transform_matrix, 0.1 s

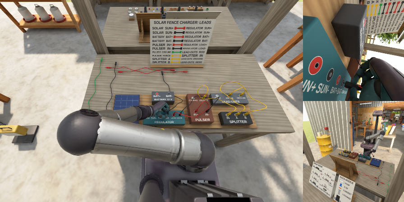R 298 48 925, -28 -78 -56, 94 -34 0, 2, tips 15 33 108, 19 55 108, 7 45 63, -10 43 56, -22 42 51. Base. Head 0 62. Camera 5 154 1642, 47 0 -88, 0 -100 0
matrix: 0.196 0.939 -0.282 0.298 0.529 -0.344 -0.776 0.048 -0.825 0.003 -0.564 0.925; gripper: 0.002; thumb: 0.015 0.033 0.108; index: 0.019 0.055 0.108; middle: 0.007 0.045 0.063; ring: -0.010 0.043 0.056; little: -0.022 0.042 0.051
base: 0.000 0.000 0.000
head: -0.001 1.081

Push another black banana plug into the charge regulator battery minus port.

matrix: 0.193 0.940 -0.280 0.298 0.538 -0.340 -0.771 0.052 -0.821 -0.002 -0.572 0.922; gripper: 0.000; thumb: 0.020 0.055 0.094; index: 0.026 0.030 0.084; middle: 0.007 0.044 0.064; little: -0.021 0.042 0.051
